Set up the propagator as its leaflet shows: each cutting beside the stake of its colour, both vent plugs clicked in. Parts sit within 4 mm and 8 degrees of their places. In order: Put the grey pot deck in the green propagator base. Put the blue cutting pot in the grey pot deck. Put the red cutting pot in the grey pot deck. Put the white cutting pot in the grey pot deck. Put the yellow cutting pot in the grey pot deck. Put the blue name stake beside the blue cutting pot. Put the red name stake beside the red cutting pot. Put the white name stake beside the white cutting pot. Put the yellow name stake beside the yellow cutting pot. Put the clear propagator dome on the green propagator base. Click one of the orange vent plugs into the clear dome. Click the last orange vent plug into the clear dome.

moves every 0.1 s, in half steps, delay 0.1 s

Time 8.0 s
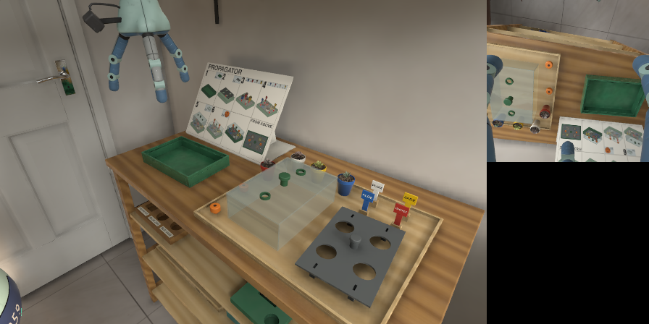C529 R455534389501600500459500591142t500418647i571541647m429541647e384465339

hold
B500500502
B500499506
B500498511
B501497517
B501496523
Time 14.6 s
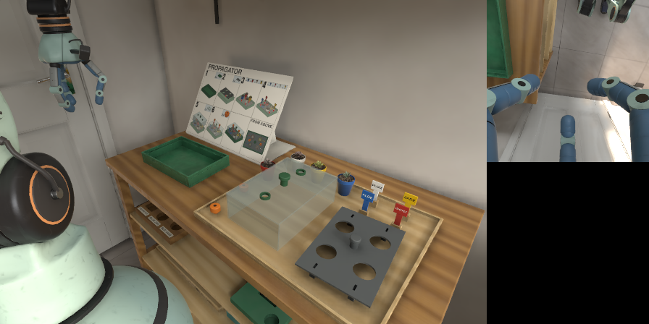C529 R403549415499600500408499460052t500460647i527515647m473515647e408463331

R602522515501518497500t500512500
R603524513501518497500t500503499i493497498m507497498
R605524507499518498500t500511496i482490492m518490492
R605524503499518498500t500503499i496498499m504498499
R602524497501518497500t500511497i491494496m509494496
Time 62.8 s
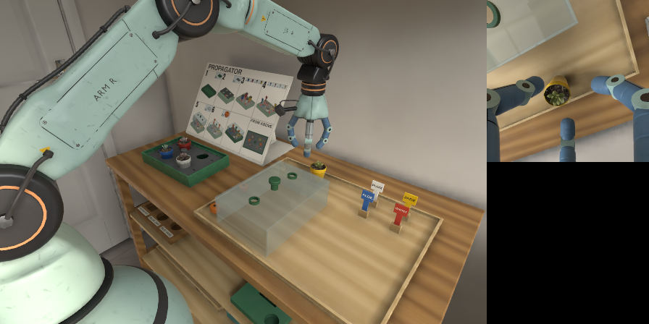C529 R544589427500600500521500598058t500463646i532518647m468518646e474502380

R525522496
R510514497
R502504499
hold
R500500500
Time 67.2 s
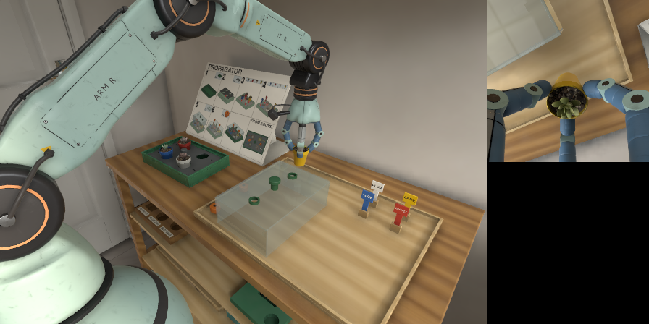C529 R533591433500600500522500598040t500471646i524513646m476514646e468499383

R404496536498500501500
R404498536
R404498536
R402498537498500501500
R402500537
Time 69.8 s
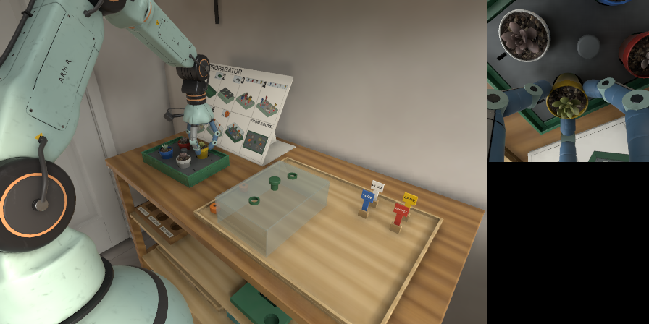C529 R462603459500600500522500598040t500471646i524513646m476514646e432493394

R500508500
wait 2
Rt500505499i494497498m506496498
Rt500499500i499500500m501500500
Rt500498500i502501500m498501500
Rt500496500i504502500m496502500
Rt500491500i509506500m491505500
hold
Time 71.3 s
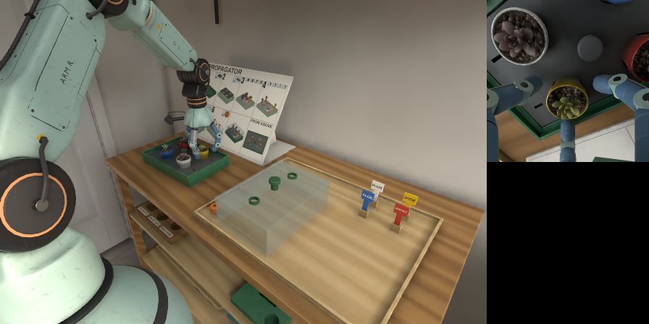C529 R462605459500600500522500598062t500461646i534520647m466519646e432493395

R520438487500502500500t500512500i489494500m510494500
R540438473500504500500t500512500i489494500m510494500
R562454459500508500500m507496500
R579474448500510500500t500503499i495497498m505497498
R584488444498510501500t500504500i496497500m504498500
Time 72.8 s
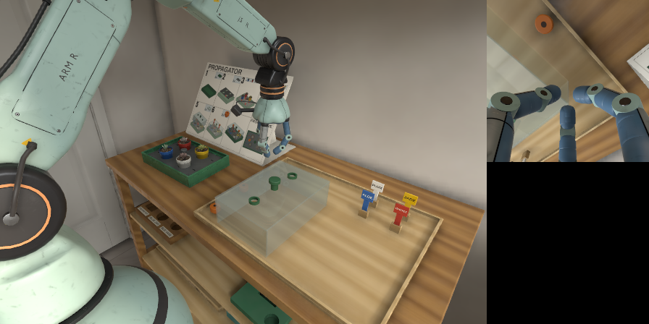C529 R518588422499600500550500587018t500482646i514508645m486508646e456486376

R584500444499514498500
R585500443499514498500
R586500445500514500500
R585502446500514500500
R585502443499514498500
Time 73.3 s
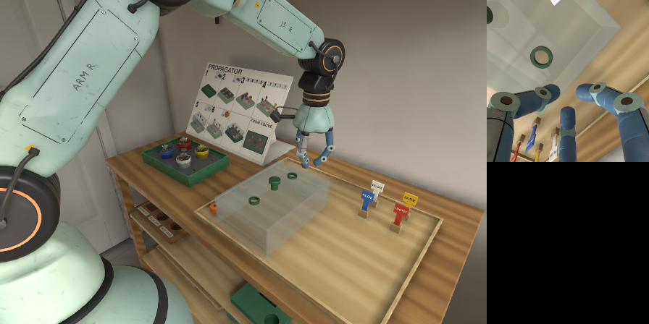C529 R541588406499600500561500579021t500482646i516510647m484509647e471491371

R584502444499512498500
R582504445499510498500
R574506451501508497500
R562508459501506497500
R544510471
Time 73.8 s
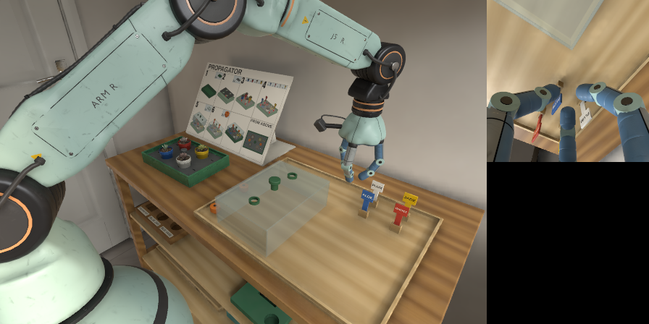C529 R564589391500600500569500572021t500482646i516510647m484509647e486501364

R528512484
R513508491
R504504498500500500500
hold
hold
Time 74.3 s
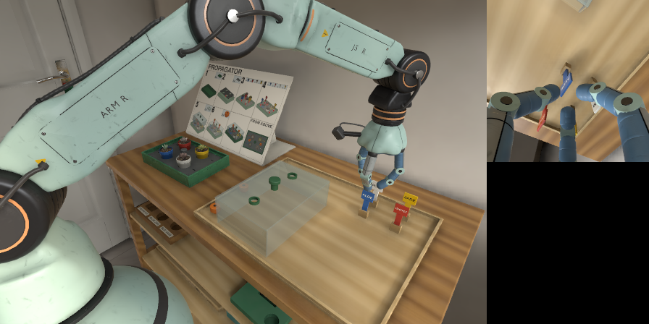C529 R571592386500600500570500572021t500482646i516510647m484509647e491506361

R500500500
hold
R500506500
R500516500
R500524500
R500528500
R500526500
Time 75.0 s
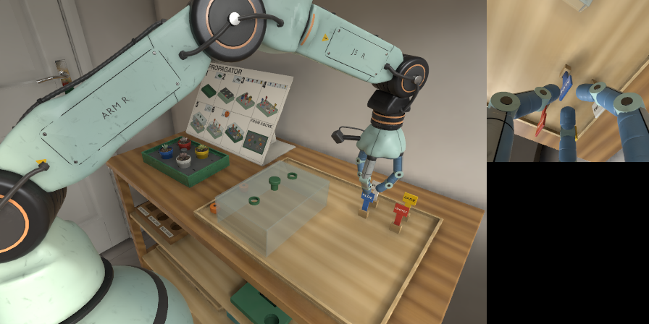C529 R571595386500600500570500572021t500482646i516510647m484509647e492508362

R500520500
R500512500
R500506500
hold
hold
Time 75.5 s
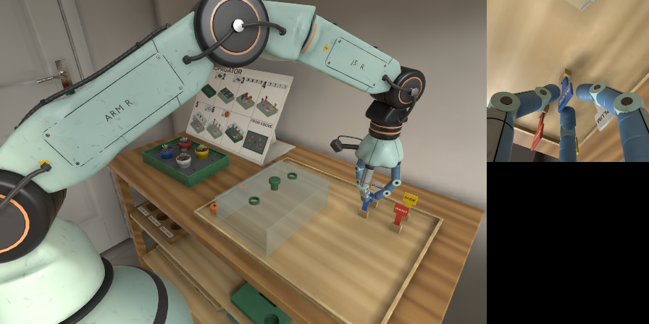C529 R571599386500600500570500572021t500482646i516510647m484509647e492509362

Rt500505500i496497500m504498500
hold
Rt500505500i495497500m505497500
Rt500505500i495497500m505497500
Rt500505500i495497500m505497500
Rt500505500i495497500m505497500
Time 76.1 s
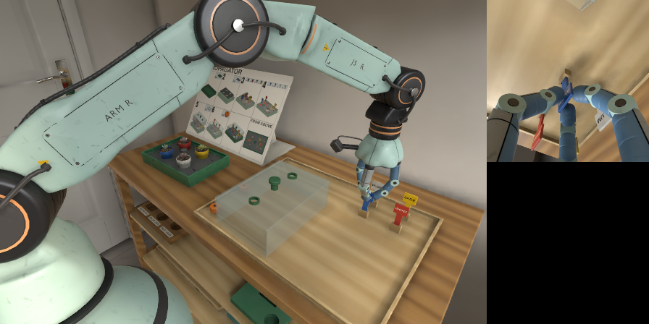C529 R571599386500600500570500572008t500488647i511506647m489506647e492509362

Rt500499500i499500500m505497500
Rt500499499i500500499m506496499
Rt500505498i494496497m505496497
Rt500511495i489493494m507495494
Rt500514494i486492492m509494492
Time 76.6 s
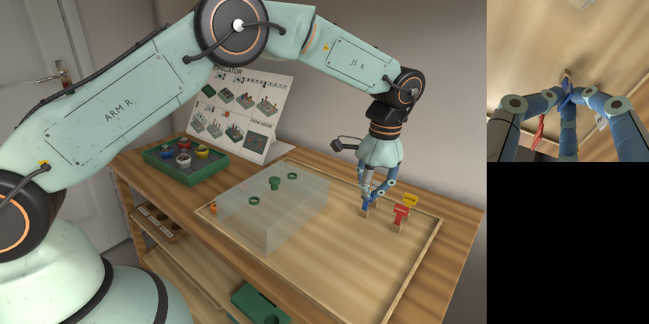C529 R571599386500600500570500572004t500488647i509505647m494504647e492509362

R500492500t500512494i489492493m510493493
R500484500
R500478500t500510495i490491493m510492493
R500474500
R500476500
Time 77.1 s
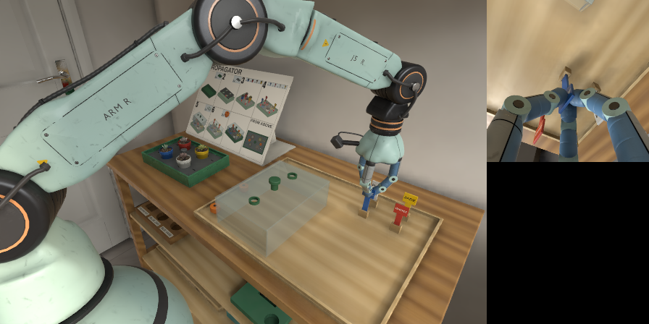C529 R571595386500600500570500572001t500491646i506505646m494505646e491507362

R500482500
hold
Ri491490493m509491493
R500500500
hold
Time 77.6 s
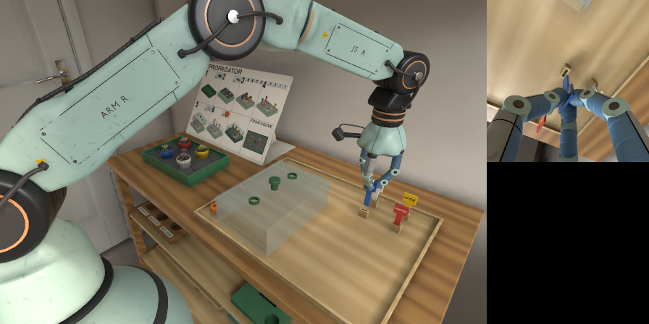C529 R571592386500600500570500571001t500491647i506505646m494504646e491506361

R498496501
R495476503
R488452506
R467436519
R442436532i492490493m508491494
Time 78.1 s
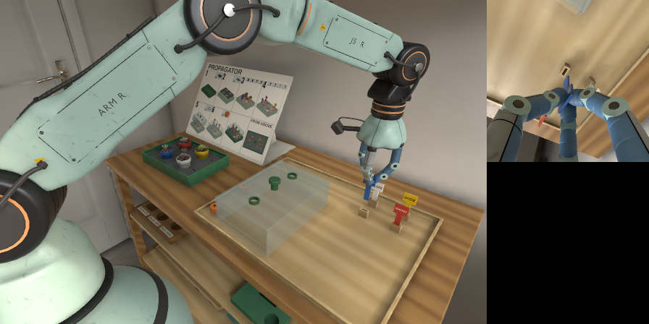C529 R569585388500600500570500571000t500490647i506505646m494504646e487501362

R423450542
R411464550
R407478552
R409490551499498503500
R406496550
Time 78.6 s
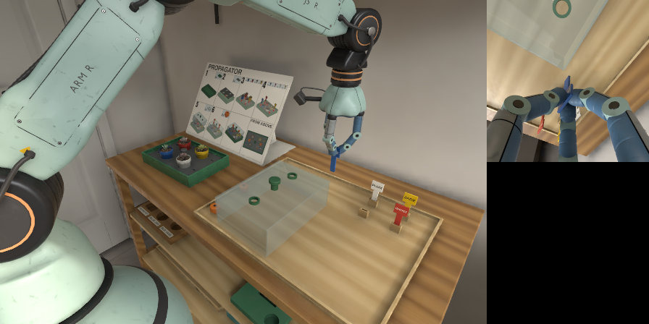C529 R546575400501600500570499572000t500490647i506504646m494504646e468487366

R406498553
R404498554501498502500
R405500551
R406500550501498502500t500512494i493490495m507491495
R407500552
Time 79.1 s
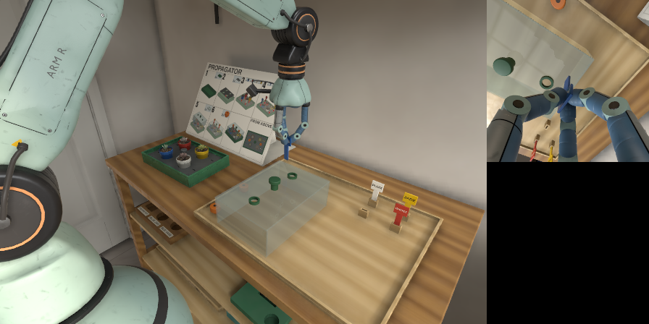C529 R520574415500600500569500573000t500490647i506504646m494504646e451479370

R406500553501498502500
R407500552
R407500552501498502500
R406500553
R407500552499498503500
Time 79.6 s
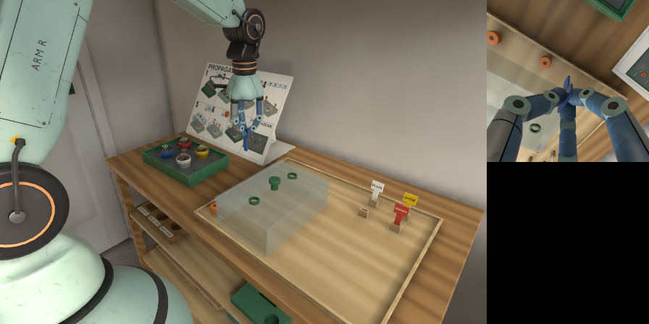C529 R496574428500600501567500574000t500490647i506504646m494504646e440477372

R406500550
R407498552501498502500
R409500551m506491495
R407500552501498502500
R406500553
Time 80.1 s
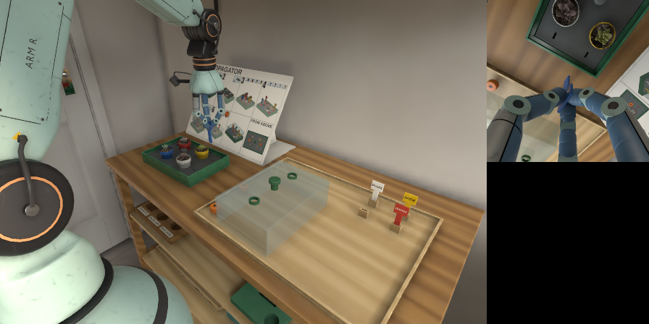C529 R468574444499600500566500575000t500490647i506504646m494503646e427477376

R407500552501498502500
R408504549
R406510550501498502500
R407518552
R413530549
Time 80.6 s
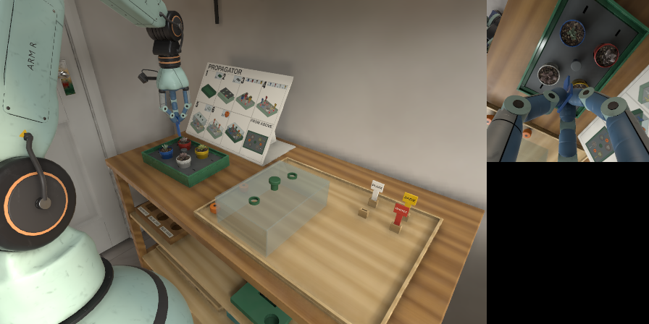C529 R442576459499600500565501576000t500490647i506504646m494503646e419481382

R420544545
R439556535503498501500
R462564522
R480554510t500513493i494490494m505491495
R493538504
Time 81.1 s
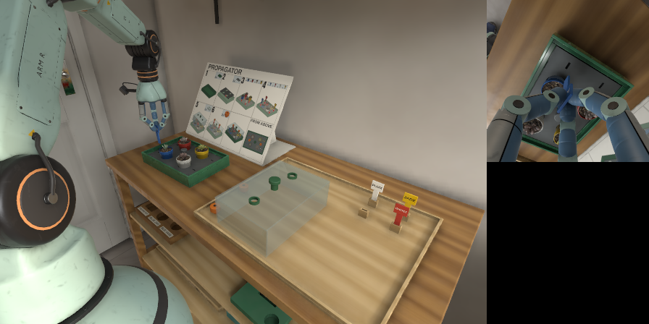C529 R425588468499600501564500577000t500490647i506504646m494503646e415488390

R498520501
R500506500
hold
hold
R499502498
R498506496
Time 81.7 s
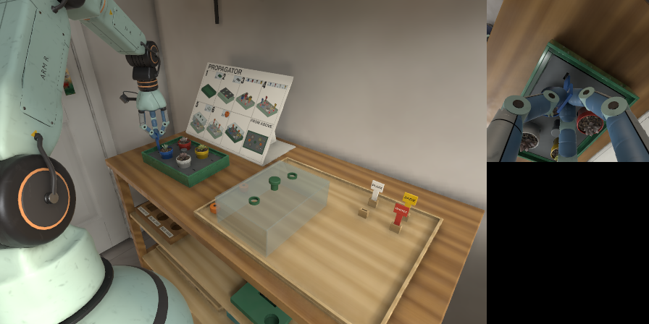C529 R424594469498600501564500577000t500490647i506504646m494503646e415489392

R498506496
R499506498
R500508500
R501512502
R501516502496500502500
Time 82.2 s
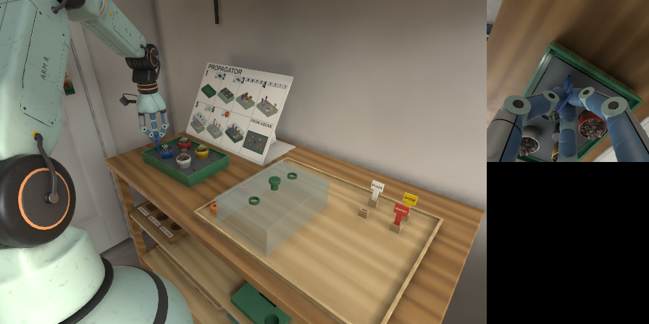C529 R424596468498600501564500577000t500490647i506504646m494503646e414490393

R502518504495500503500
R505518504496500505500
R504518503496500505500
hold
hold
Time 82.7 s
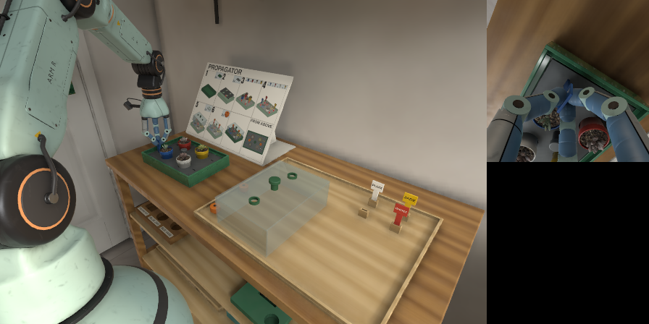C529 R425600469495600497564505577000t500490647i506504646m494503646e416494396

hold
hold
Rt500510494i495494496m504494496
Rt500504498i499497499m501498499
Rt500499500i501500500m499500500
Rt500497500i503501500m497501500
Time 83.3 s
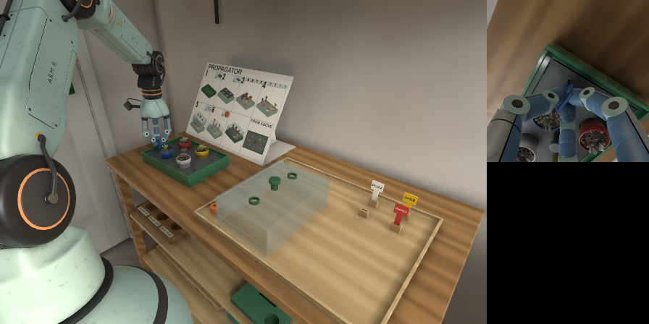C529 R425600469495600497564505577002t500489647i507504646m493504646e416494396

Rt500495500i505502500m495502500
Rt500494499i508504500m492504500
Ri506503500m494504500
Rt500499499
Rt500501500m499501500
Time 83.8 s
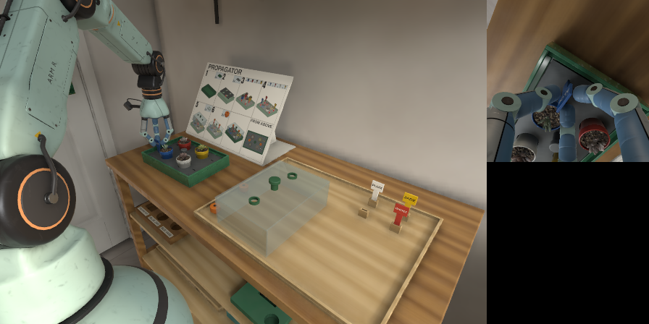C529 R425600469495600497564505577018t500482646i514508646m486508646e416494396

hold
hold
R501474502t500498500i502501500m498501500
R507450496
R533442481
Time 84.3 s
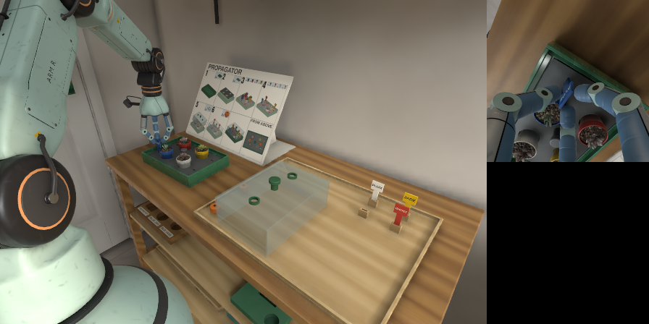C529 R425596469495600497564505577019t500482646i515509646m485509646e416493396

R561448465
R579462453
R588478448
R588490448499502498500
R590496447
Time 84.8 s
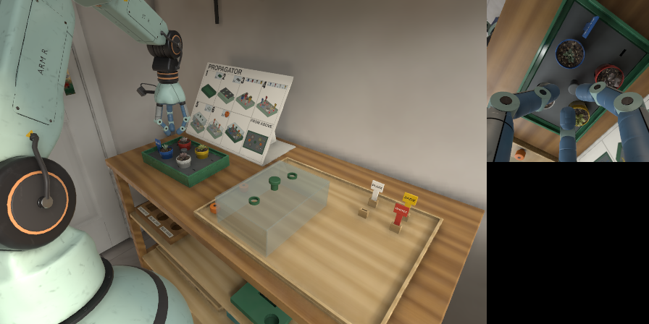C529 R446586456495600498565505576022t500481646i516509646m484509646e423483385

R592498447
R593498446
R592500447499502498500
R592500447501502497500
R592500447
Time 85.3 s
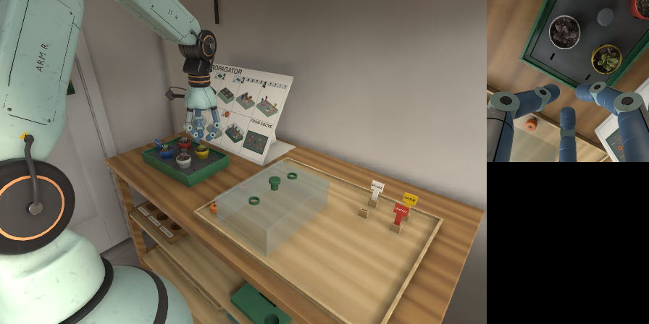C529 R472586441496600498565504576022t500481646i516509646m484509646e433480379

R592500447499502498500
R592500447
R592500447501502497500
R590500447
R591500445498502496500
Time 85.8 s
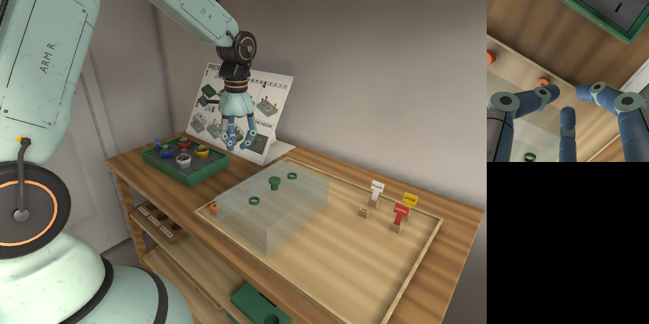C529 R497585425497600499567503575022t500481646i516509646m484509646e444480375

R590502447498502496500
R592502447
R592500447501502497500
R592500447
R590500447
